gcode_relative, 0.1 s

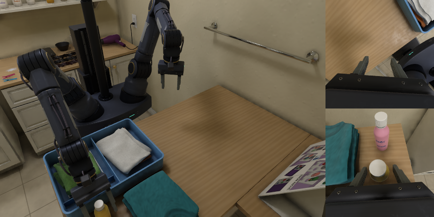R 652 -309 53, 64 0 -77, 0 -100 0, 70. L 376 181 223, 0 0 -100, -71 -71 0, 60. Base. Camera 1029 -346 733, -64 47 -61, 59 80 0

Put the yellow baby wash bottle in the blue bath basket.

T1 G91 G1 X0.5 Y-0.2 Z-0.2
